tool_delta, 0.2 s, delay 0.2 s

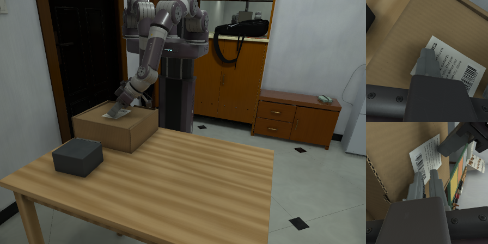R -249 380 1053, -32 45 -83, -14 -89 -43, 12. L -279 388 943, -67 74 -1, -1 0 100, 0. Base. Camera 510, 2 41 91, 100 -4 0

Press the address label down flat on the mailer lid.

R474492460523500501500 L499500501500500500501 B500500500
